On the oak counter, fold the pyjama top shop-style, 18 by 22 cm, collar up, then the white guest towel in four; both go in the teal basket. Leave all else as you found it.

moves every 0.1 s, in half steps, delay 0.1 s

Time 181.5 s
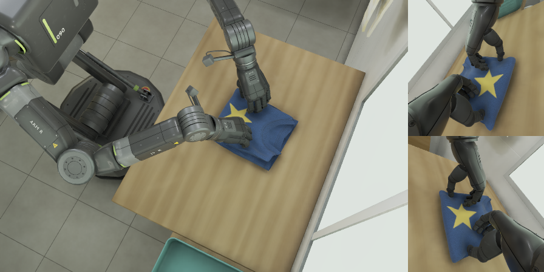C569 R508767348500600500597500525036t515522624i521573625m505573625r487573622l472574609e412733320 L521767376500600500459500591036t515479624i521428625m504428625r488427622l472425609e485731470

R468500514i500499501m499500500 L467500515
R467500515 L465500516
R465502516t500499500i500499500 L463500517
R462502518 L462500518
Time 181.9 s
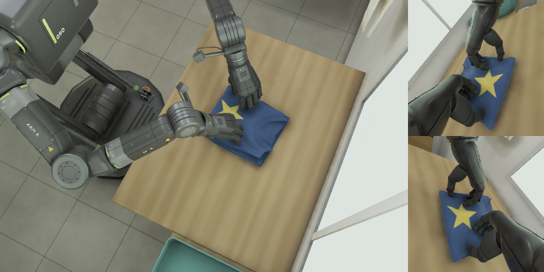C569 R501767351500600500597500525036t515522624i521573626m504573625r487573622l472574609e407736317 L515767379501600500459500591036t515478624i521428625m504427625r488427622l472425609e485733475

R460500519m500499501 L460500519
R460500519i500499500 L460500519
R460500519 L458500520t500502501
R458502520 L456500521m500500501
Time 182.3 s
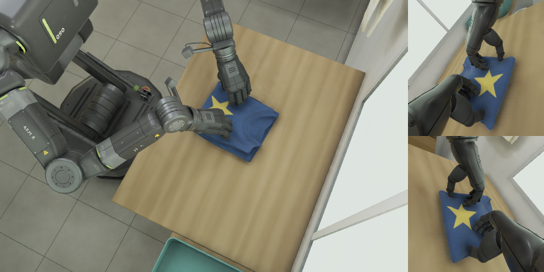C569 R494767355501600500597500525036t515521624i521572626m504572626r487573622l472574609e403738315 L507767383501600500459500591036t515478624i521428625m504427625r488427622l472425609e483735480

R457502518 L455500519
R455500519 L456502521m500501500
R457502518i500500499 L455500519
R458502520m501500500 L456500521t501502500
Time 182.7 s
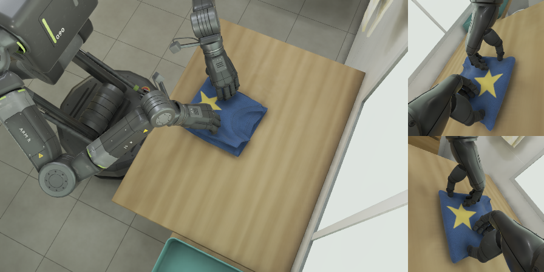C569 R485767359501600500597499525036t515521624i521572626m504572626r487573622l472574609e398740313 L498767387501600500459501591036t515479625i521428625m504428626r488427622l472425609e482736485

R458500520 L456502521
R458500520 L458502520
R460502519 L459500517
R462502518 L459500517t501501500
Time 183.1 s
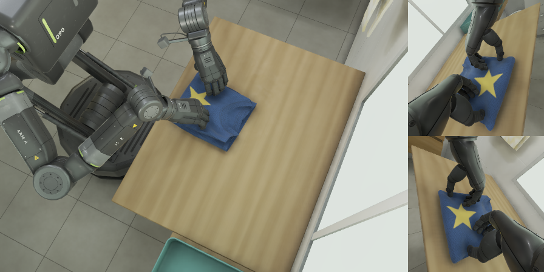C569 R477767363500600500597500525036t515521624i521572625m505572626r487573622l472574609e394742312 L490767391501600500459501591036t515479625i521428625m504428625r488427622l472425609e480738489

R463500517 L462500518
R465500516m500500499 L464502518
R467502515i501499501 L468500516m500499500
R471502514m499500500 L468500514501498502500
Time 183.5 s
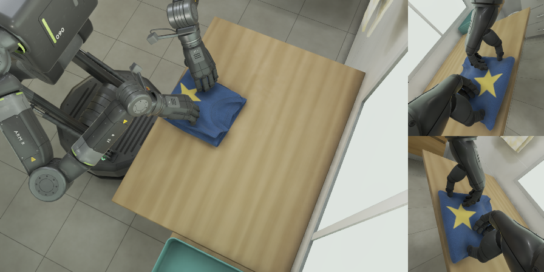C569 R470767366500600500597500525036t515521624i521572625m504572625r487573622l472574609e391743311 L483767394501600500459501591036t515478624i521428625m504428625r488427622l472425609e479739492

R473500513 L470500512t501502500
R474500512 L473500513
R476502511500500500500 L476500511i501501500
L485502507
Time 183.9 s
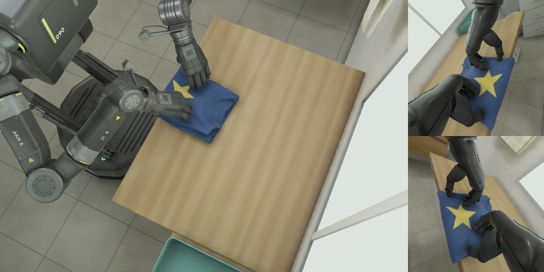C569 R465767369500600500597500525036t515521624i522572626m504572625r487573622l472574609e388744311 L477767397500600500458500591036t515479624i521428625m504427625r488427622l472425609e478740494

hold
Lt501501500
Ri499500499 Li499500500
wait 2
Rm501500500 Lm500501500
R497500499
Lr499500500
Ri500500501 Lt500501501
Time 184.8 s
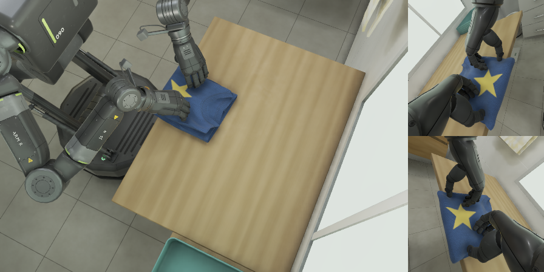C569 R464767369501600500597499525036t515521624i521572625m504572625r487573622l472574609e387745310 L476767397500600500458500591036t515479624i521428625m504428625r488427622l472425609e478740495

L496500501
R495500503i501500501m500500501 L492500503
R492502503 L489500505500502500500
R491502504 L487500506
R491500504499500503500 L487500506r501500500
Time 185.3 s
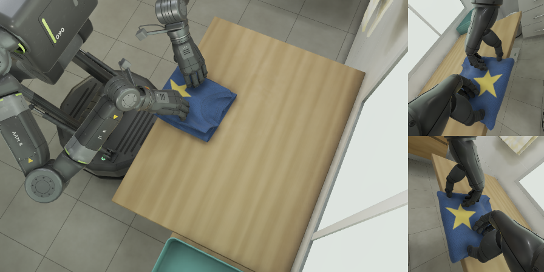C569 R463767370501600500597499525036t515521624i521573626m504573626r487573622l472574609e387745310 L475767398500600500459500591035t515478625i521428625m504428625r487427622l472425609e477740495

R492500503m499499500 L487500506
R494500502i500499499 L491502504
Lm500499501
Rm500499499 Lt500502500
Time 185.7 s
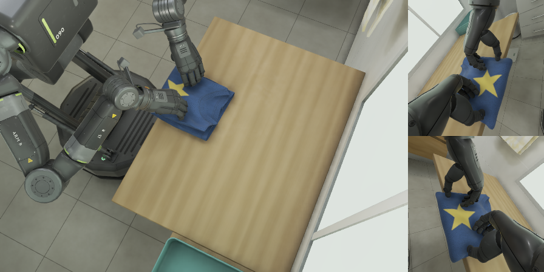C569 R462767370500600500597500525036t515521624i521572626m504573626r487573622l472574609e387745310 L473767399500600500459500591036t515479625i521428625m504428625r488427622l472425609e477740496

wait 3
Lm500499500
Ri499500500 Lt501500499
Rm500501500
Rt500500501 Li501500500
Ri500500501
Rt500497501i500503501m500503501r500503500l500503500 L498498501t500503500i501497499m500497499r500497500l500497500
R502492499t500497500 L500490500
R503482498t500497500i500503500m501503501 L502482499t500504501i500497500m500497500l500498500
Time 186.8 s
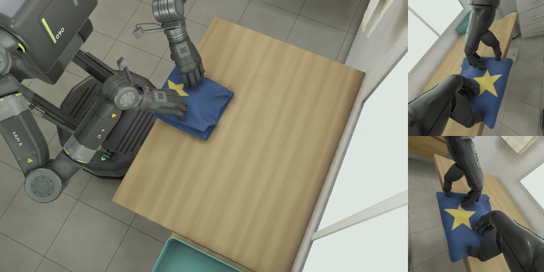C569 R462767370500600500597500525038t515520625i521573626m504574625r487574622l472576609e387745310 L473767399500600500459500591039t515480624i522426625m504426625r488426622l472424609e477740496

R504476495502500499500t500498499 L504474499497500499500
R502474496m500501500 L504472499t500500501i499499501r500501500l500501500
R499474496t500500499m500499500 L504472502t500494499i499502500m500501500r500505500l500505500
R498476494501500497500m500500499l500501500 L503476505497500499500t500491499i499504500
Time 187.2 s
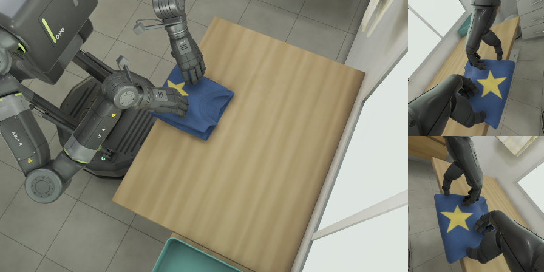C569 R463762369500600501597500525043t515518624i521576626m504576626r487576622l472577609e388743310 L474762399500600499459501591043t515483625i521424625m504424625r488425622l472423609e478739495

R496482491502500496500 L507482507t500494499i500503500r500502500l500502500
R494486487502502496500t500499501i500501500m500501500r500501500l500502500 L510486512496498501500t500502500i500499500m500499500r500497500l500497500
R489490479505504497500t500499500 L514488522494496502500t500507501i500497500r500494500l500494500
R483492470509506496500t500498500i500502500m500502500r500502500l500502500 L515490531491496504500t500506501r500496500l500496500
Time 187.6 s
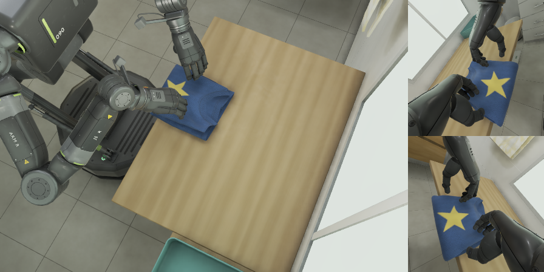C569 R462759367502600502597497524043t515518625i521576626m504576625r487576622l472579609e387742308 L476759401500600496458503591037t515478624i521426625m504425625r488427622l472425609e478737498

R478492462511508495500 L520492537489494505500t500505500i500497500m500498500r500496500l500496500
R477492460513508494500r500502500 L522494541487490506500t500502500m500499500r500498500l500498500
R478494462513510491500t501499500i500501500m500501500l500501500 L519494540485490507500t500503500i500498500m500498500r500498500l500498500
R478496466515512490500t501498500i500502500m500502500r500502500l500502500 L517496537483488506500i500498500m500498500r500498500l500498500
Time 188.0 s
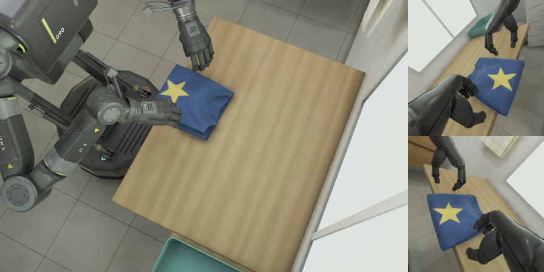C569 R458758360506599510598492518046t515516624i521578626m504578625r487578622l472580609e376740304 L480758408497599488453509588046t515483624i521423625m504423625r488422622l472420609e474734509

R479498475514512489500t500498500 L511500528481488503500t500502500i500498500m500498500r500498500
R480504484512514485500t500498500r500502500 L504504524480486499500t500502500i500498500m500498500r500498500l500498500
R479510490512518478500t500498500i500502500m500501500l501501500 L496510524476482496500t500502500i500498500m500498500r500498500
R476514492511520474500t500498500m500502500r500502500l501502500 L492514524474480493500t500502500l500498500
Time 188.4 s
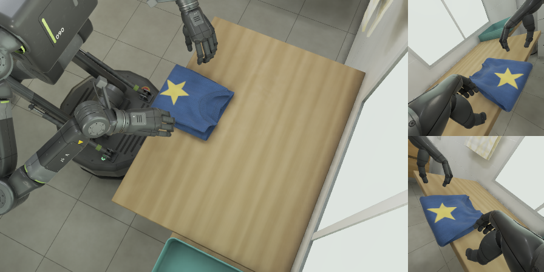C569 R455758355518597518598481507050t515514624i521579626m504580625r487580622l472582609e362740302 L483758413497596474445520581050t515486624i521421625m504420625r488420622l472418609e467731522

R473518496509520470500t500498500i500502500l500502500 L486518523472480490500t500502500i500498500m500498500r500498500
R473522499508522468500t500498500m500502500r500502500l500502500 L483520521470478486500t500502500i500498500l501498500
R475522502505520468500i500502500 L480522518470480484500m500498500r500498500
R479522504504520469500t500498500m500502500r500502500l500502500 L481522515474480481500t500502500i500498500r500498500l500498500
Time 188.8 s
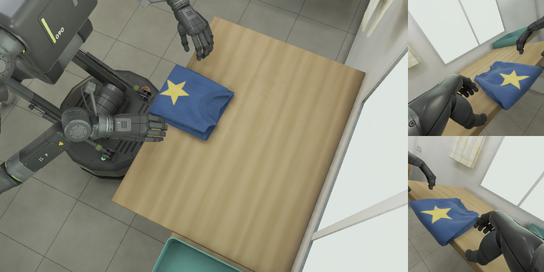C569 R450762355541589520591460491055t515512624i521581626m504582625r487582622l472585609e344743305 L480762417510589455436540565055t515488624i521418625m504418625r488418622l472416609e455731533

R482520505502518470500i500502500 L485520510476482482500m500498500
R484520505499516472500t500498500i500502500m500502500r500502500 L485518507479484483500t500502500i500498500r500498500l500498500e415560505
R489518505498514475500t500498500l500501500 L489518505482486483500t500502500m500498500
R490518507496514476500t500498500i500502500m500502500r500502500l500502500 L489518505482486483500t500502500i500498500r500498500l500499500
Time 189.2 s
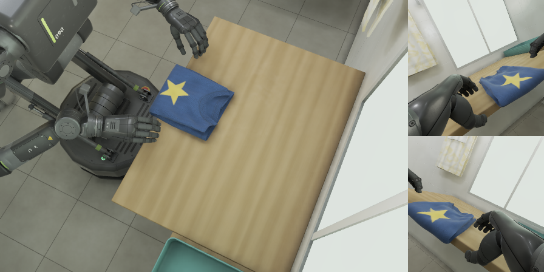C569 R447765356561578515579442480059t515510624i521584626m504584625r487584622l472586609e329753319 L477765419526577442436558549059t515490624i521416625m504416625r488416622l472413609e439742536

R492516505496512476500 L491516504484488482500l500499500
R493516507495512477500 L489516502486488483500
R494516506494510480500 L491514501489490483500
R495514508495510482500 L492512498489490483500
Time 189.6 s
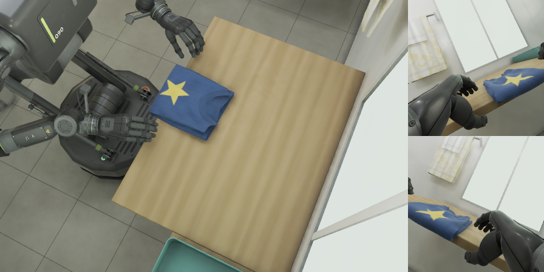C569 R445768357574567507566429476062t515509624i521585626m504585625r487586622l472588609e319762340 L475768419540566437440571536061t515491625i521415625m504415625r488414622l472412609e416754533

R497512507495508482500 L495512496489492483500
R497512507495508484500 L493512497490492485500
R500512507496506486500 L493510497491494487500
R500510507496506486500 L493510497493494490500
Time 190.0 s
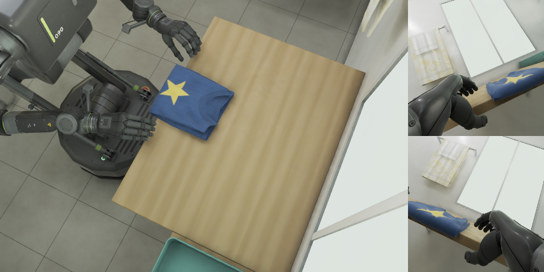C569 R445770358582557500555420475062t515509624i521585626m504585625r487586622l472588609e315767364 L474770419551556435447580527061t515491625i521415625m504415625r488414622l472412609e391764519

L498508497496496493500
R501502502
hold
L502500499
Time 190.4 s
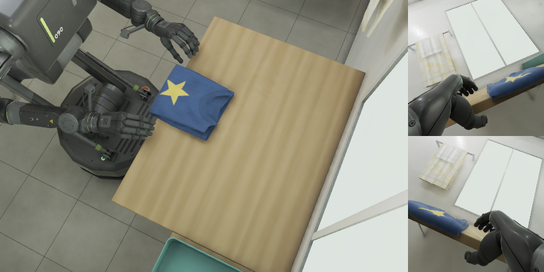C569 R445771359585553497551417476062t515509624i521585626m504585625r487586622l472588609e315768376 L473771419555552435450583524061t515491625i521415625m504415625r488414622l472412609e375766504

hold
hold
hold
hold
R503502498 L506500498
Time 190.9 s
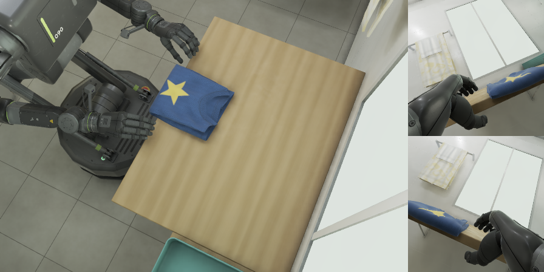C569 R445771359585553497551417475062t515509624i521585626m504585625r487586622l472588609e315768376 L473771419555552435450583524061t515491625i521415625m504415625r488414622l472412609e375766504

hold
hold
L502500499
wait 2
R505496504 L498496494
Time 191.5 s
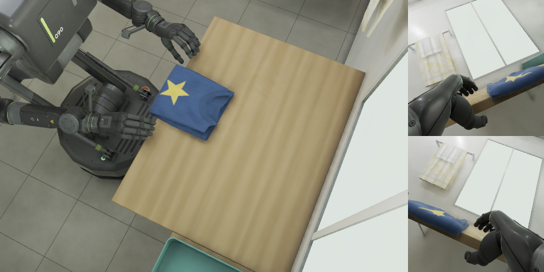C569 R445771359585553497551417475062t515509624i521585626m504585625r487586622l472588609e316768376 L474772419555552435450583524061t515491625i521415625m504415625r488414622l472412609e376767504

R508494509499500498500 L497494488
R511492514498500497500 L496492483501500497500
R512492518 L495492482
R512494523499500498500 L490494478
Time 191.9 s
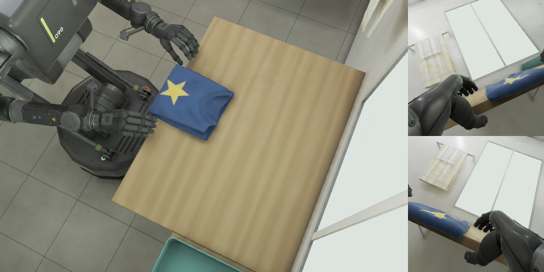C569 R446770361586552497550416476062t515509624i521585626m504585625r487586622l472588609e317769378 L473770416556552435450583524061t515491625i521415625m504415625r488414622l472412609e376767504

R515496526 L490496473499500498500
R516498528499500498500 L489498472
R517500530 L488500470499500498500
R515500531499500498500 L489500472
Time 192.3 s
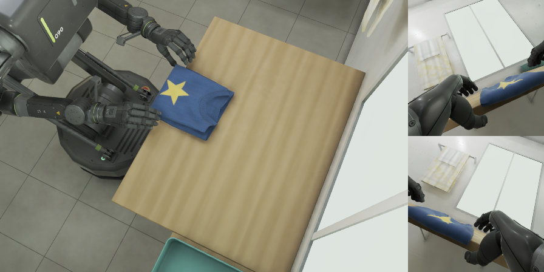C569 R449770367586551496549416477062t515509624i521585626m504585625r487586622l472588609e319770383 L470770411556551435451584524061t515491625i521415625m504415625r488414622l472412609e374768500

R515500531 L489498472499500498500
R516500528 L491498475
R512500523 L491500479e481498471
R509500513 L496500486
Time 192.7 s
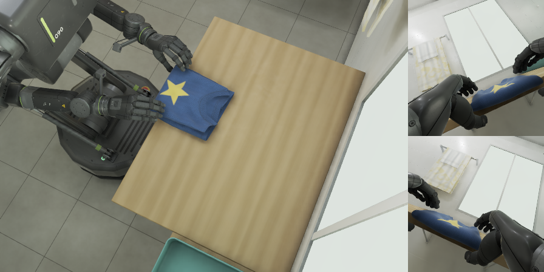C569 R452770373586550496548415477062t515509624i521585626m504585625r487586622l472588609e322771390 L468770406557550435452585523061t515491625i521415625m504415625r488414622l472412609e371768493

L498500494
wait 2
Rt500501500i500501500r501497500l500497500 Lt500498500i500501500r500503500l500503500
Rt500507500i500498500m500498500 Lt501492500i500505500m500502500
Rt500502500i500499500r500498500l500499500 Lt500498500i500501500m500501500
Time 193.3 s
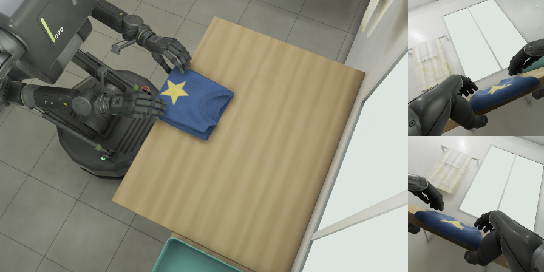C569 R453770374586550496548415477062t515509624i521586626m504585625r487585622l472587610e323771391 L467770404557550435452585523061t515491624i521415625m504415625r488415622l472413609e370768491

Rt500504500m500499500l500499500 Lt500491499i500505500m500504500
Rt501510499i500495500m500497500 Lt500502500i500499500m500501500
Rt500499500i500498500m500499500l500499500 Li500499500
Rt500499500i500497500m500496500r500497500l500498500 Lt500501500i500501500m501500500r500503500l500503500
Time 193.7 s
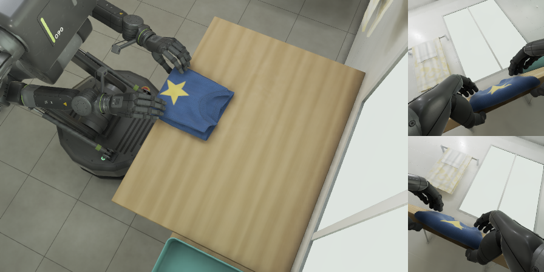C569 R453770374586550496548415477053t515515624i521583626m504583625r487583622l472585610e323771391 L467770404557550435452585523051t515484624i521419625m504418625r488417622l472415609e370768491

Ri500498499 Lt500493500i500504500m500502500
R500500500i500498500 Lt500499500i500502500m500502500r500502500l500501500
Lt500496500i500502500m500502500l500501500
Rr500497500l500497500 Lt500491499i500506500m500504500r500503500l500503500
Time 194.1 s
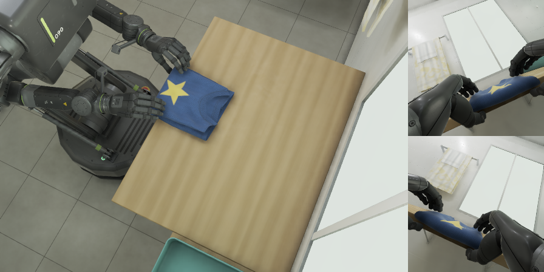C569 R453770374586550496548415477050t515514624i521580625m504580625r487580622l472583610e323771391 L467770404557550435452585523048t515483624i521421625m504419625r488420622l472418609e370768491

R502498499t500507500i500496500m500498500 Lt500499500i500503500
Rt500502500i500497500l500500499 Lt500495500i500504500r500506500l500506500
Rt500505500i500496500l500499500 Lt500505500i500499500r500501500l500501500
Rt500499500i501500500m500499500l500499500
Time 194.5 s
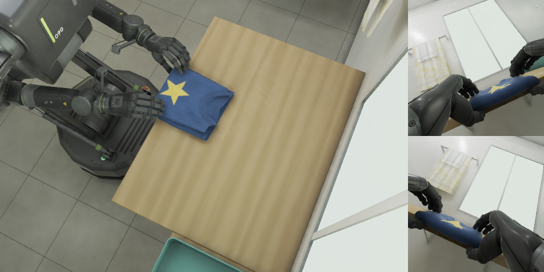C569 R453770374586550496548415477044t515518624i521577626m504578625r487578622l472580609e323771391 L467770404557550435452585523041t515479624i521425625m504423625r488423622l472422609e370768491

Ri500499500r500496500l500495500 Lt499500500i500501500r500503500l500502500
Rt500508499i500494499m500497500r500493500l500493500 Lt500492500i500504500m500501500r500506500l500506500
Rt501517497i500490498m500495499 Lt501485498i500508499m500503500l500505500
Rt502521496i500488498m500494499r500496500l500496500 Lt500499500i500501500m500501500r499500500l501500500
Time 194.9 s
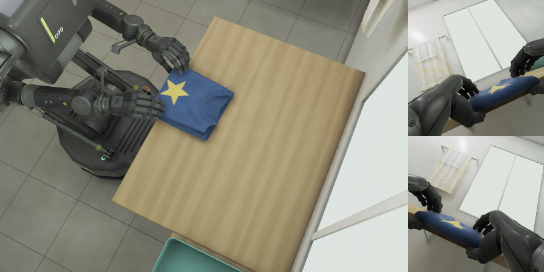C569 R453770374586550496548415477041t515519624i521574625m504577625r487574622l472576609e323771391 L467770404557550435452585523039t515479624i521426625m504423625r488427622l472425609e370768491

Rt501512497i500493499m500495499r500496500l500496500 Lt500497500i500503500m500503500r500504500l500503500
Rt500502500r500495500l500495500 Lt500495499i500504499m500504499l500504500
Rt499497501i500499500m500498500r500497500l500497500 Li500505499
Rt499493502i500503501m500500501r500501500l500501500 Lt500496499m500503500r500503500l500503500
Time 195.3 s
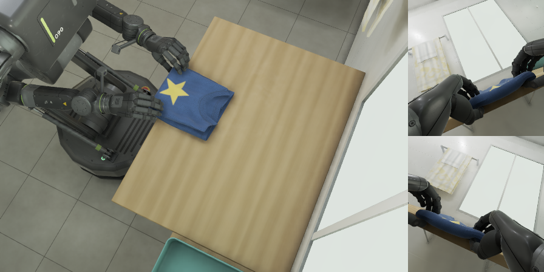C569 R453770374586550496548415477016t517537621i521564624m504570624r487568622l472570609e323771391 L467770404557550435452585523028t515472624i521431625m504427625r487431622l472429609e370768491

Rt499491502i500504501m500501501r500501500l501501500 Lt500494499i500504500m500503500
Rt499498502i500501501r500498500l501498500 Lt500492498i500505499m500503500r500502500l500502500
Rt500505500i500497500m500499500l500497500 Lm500503499r500502500l500502500
Rr500497500 Lt500499500i500502500m500502500r500503500l500503500
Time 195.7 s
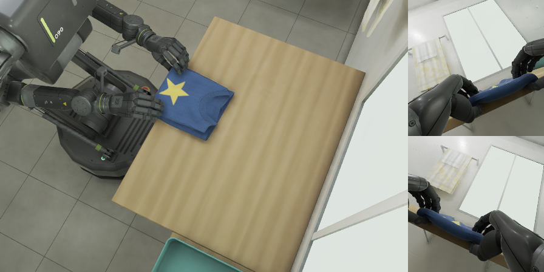C569 R453770374586550496548415477025t515528624i521567625m504570625r487567622l473569609e323771391 L467770404557550435452585523015t516464622i521436624m504431624r488434622l472432609e370768491

Rt501512496i500493498m500496499r500497500l500497500 Lt500496499i500504500m500503500
R500500500t501511496i500493498m500496499r500497500 Lt501494498i500505499m500503500
Rt502516494i499491498m500494499l500498500 Lt502485494i499510497m500506498r500502500l501502500
Rt502518493i499489497m500494499l500499500 Lt502484494i499510497m500506499r500502500l500502500
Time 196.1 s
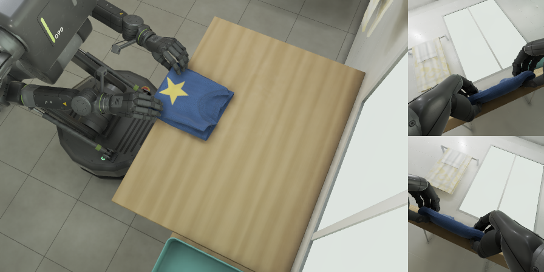C569 R453770374586550496548415477009t516540621i521561624m504567624r487564622l472565609e323770391 L467770404557550435452585523009t516460621i521439624m504434624r488437622l472435609e370768491

Rr500498500l500498500 Lt501487495l500502500
R501498497502500499500t502519491i500486495m500494498r500497500l500497500 L501500502t502483492i500513495m500506498r500502500l500502500
Rt502519491i500485495m500494498r500497500l500497500 Lt502481491i500515495m500507498r500502500l500503500
R500500500500500500500t502520491i500484495m500494498r500497500 Lr500502500
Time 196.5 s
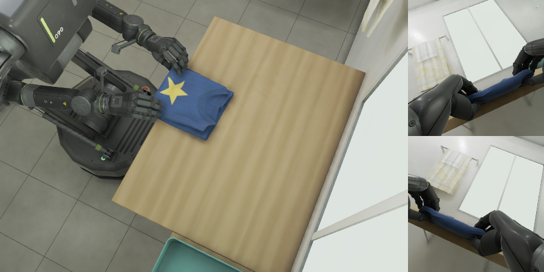C569 R452769374587550496548415477005t516543621i521561625m504564624r487562622l472563609e323770391 L467770405557550434452585523005t516458621i521439624m504437624r488439622l472437609e369768491

Rt502520490m500494498 Lt502480491i499515495r500502500
Rt502521490i499483494m500493498r500497499l500499500 Li499516494m501507497r500502500l500501500
R502500499l500498500 Lt502479490i499517494l500501500
Ri498482494m500493498 Lm501508497r500502500
Rt502522489m500493497r500497500 Ll501501500
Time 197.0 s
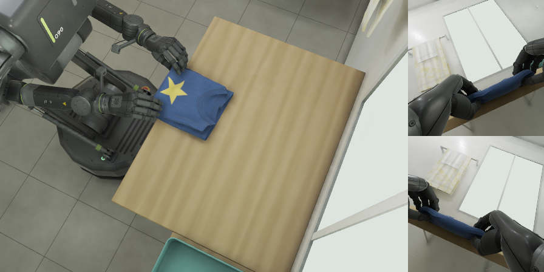C569 R452769374587550496547415477004t517543621i522561625m504562624r487559622l472560609e323770392 L467770405557550434452585523004t516457621i521439625m504437625r488442622l472440609e369768491

Ri498482493m500492497l500499500 Li499518494
Rt502523489i499481493l500499500 Ll500501500
Lt502478489m500508497
Rr501498499 Li500518493r500501500l500501500
Rt502524488m501492497r501497499l500499500 Lm500509497
R502498499 L502498499
R507492496 L507490496t502477489l500501500
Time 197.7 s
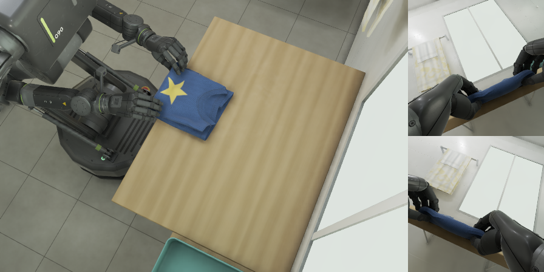C569 R452769374587550496547415477004t517543622i522561626m504562625r488558622l472558609e323770392 L467770405557550434452585523004t517458622i522439625m504438625r487444622l472442609e369768491

R511484495t502524488 L512482492i498518493
R517478494501500502500 L516476492r500501500
R519474492e515516445 L519474492501500502500i498519493
R520472490501500502500i498480492e519518438 L521472491
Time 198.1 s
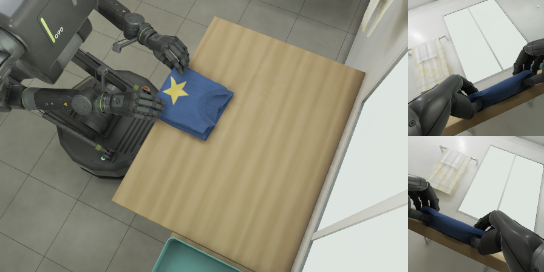C569 R455766373586550496548415477003t517543622i522561626m504561625r488557622l472557609e324772387 L469766404557550435452585523003t516457622i520439625m504439625r488444622l472443609e379771498

R520470490502500503500e523516437 L520470490502500503500
R521468489 L521468489502500503500t503476488l500501500
R523466488501500504500 L523466488502500503500r500501500
R527464487502500506500 L525464486503500505500
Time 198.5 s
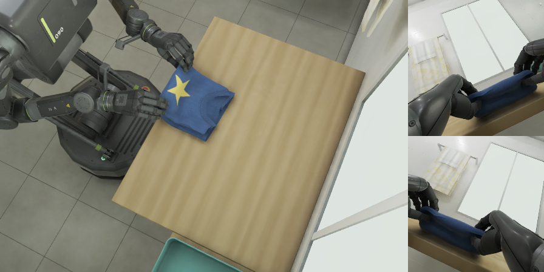C569 R459760371586552497550417476003t516543622i519561626m504561624r488557622l472557609e329776374 L473760402556552435450583524003t516457622i519439626m504439625r488445622l472443609e399773507

R529462486503500505500 L527462487503500505500i501520492m500509496
R531460485504500507500 L531460485504500507500
R531460485504500509500 L532458484504500509500e594496487
R534456483505500511500 L534454483504500509500e597492480
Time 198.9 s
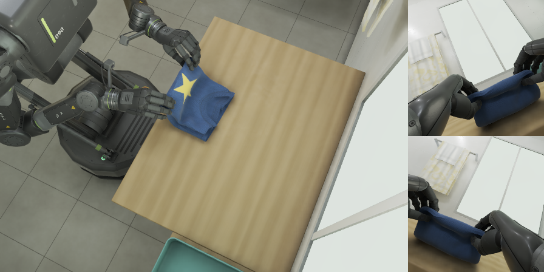C569 R464752369583556498553420474003t516543622i519561626m504561624r488557622l472557609e340778361 L479752399553556437447580526003t517457622i521439626m503439625r487446622l472444609e417773507

R537454480505500511500 L537454483505500511500e594490472
R538454482506500513500t503524488 L537454483507500515500
R537452483507500515500 L536452482507500515500m501509497
R534450483507500515500 L534450483507500515500
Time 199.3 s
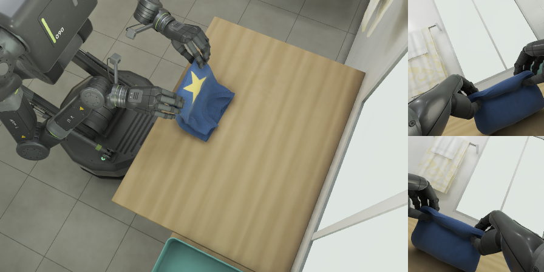C569 R472743365578563500560426471003t516543622i519561626m504561624r488557622l472557609e357778350 L486743395548563439440574529003t517457622i522439626m503439625r487446622l472444609e436772501

R531448485507500515500l500499500 L532450484507500515500
R529448486508500516500e597472470 L531448485508500516500
R529446486508500516500 L529446486508500516500
R529444486509500518500 L527444487509500518500
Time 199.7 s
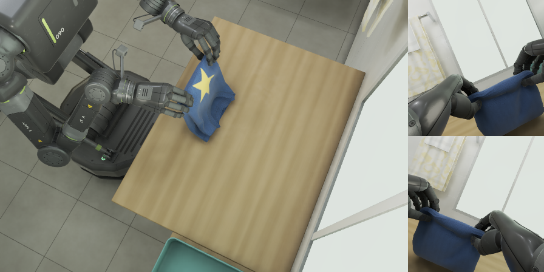C569 R478733362570571504568435467003t516543622i519561626m504561624r488557622l472557609e377774344 L493733392540571443432565533003t517458622i522439626m504439625r488446622l472444609e453767490

R526444488509500518500r500498500e592446469 L525444486509500518500
R521446489508500519500e581436457 L523444488508500516500
R518446488506500517500e574434464 L520446490508500516500
R518448491507500515500e566436469 L518448491507500515500
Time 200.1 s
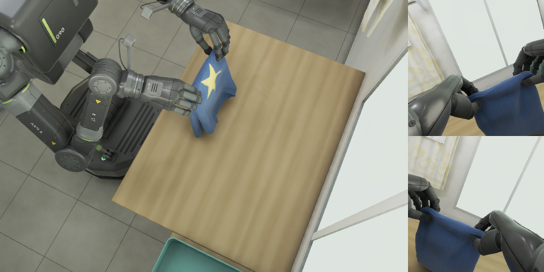C569 R483723359560579509576446463003t516542622i519561626m504560624r488556622l472556609e396763337 L498723389531579447424554537003t517458622i522439626m504439625r488446622l472444609e467758478

R516448492506500513500t503525487m500493497e555436467 L516448492506500513500
R515450493505500511500e547440474 L515450493505500511500
R513450494505500508500e539442475 L513452494505500508500
R511456495504500507500e530444473 L511456495504500507500
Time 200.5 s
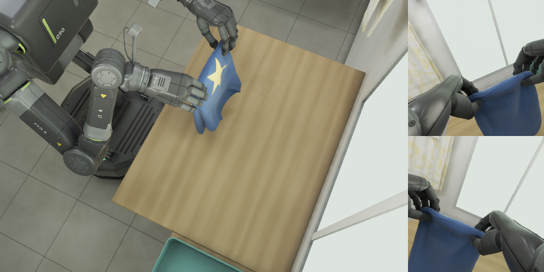C569 R487713358553584513580455461003t516542622i519560626m504560624r488556622l472556609e408750331 L501713388523584451420545539003t517458622i522440626m504439625r488446622l472444609e476748468

R510458493502500506500e526450481 L509456496502500506500
R508460495502500506500e526458493 L508460495502500506500
R508462497503500505500e525464498 L507462496503500505500
R505464497503500505500e518460488 L507464496502500503500
